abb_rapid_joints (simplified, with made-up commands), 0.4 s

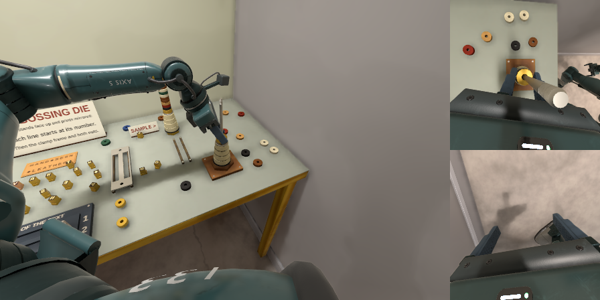R joints 2 20 -131 18 19 3 -125, -32 -372 320, -19 -5 -98, -81 58 13, 110. L joints 99 58 -99 105 -80 60 -12, 501 195 949, 26 -40 -88, -84 -55 0, 33. Torso joints 341. Base. Head 21 42. Camera 107 31 1275, 69 27 -67, 36 -93 0
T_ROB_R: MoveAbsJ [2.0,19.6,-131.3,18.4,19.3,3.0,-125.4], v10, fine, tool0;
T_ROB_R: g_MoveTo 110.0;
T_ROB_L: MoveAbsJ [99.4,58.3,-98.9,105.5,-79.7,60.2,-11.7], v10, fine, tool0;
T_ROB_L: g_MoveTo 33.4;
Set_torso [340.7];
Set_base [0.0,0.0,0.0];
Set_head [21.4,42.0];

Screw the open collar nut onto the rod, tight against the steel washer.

T_ROB_R: MoveAbsJ [1.8,19.1,-132.2,17.4,19.6,3.5,-124.6], v10, fine, tool0;
T_ROB_L: MoveAbsJ [94.4,49.5,-93.8,85.3,-61.0,78.5,-68.7], v300, fine, tool0;
T_ROB_L: g_MoveTo 24.5;
Set_base [-0.2,-0.1,0.0];
Set_head [21.3,41.9];
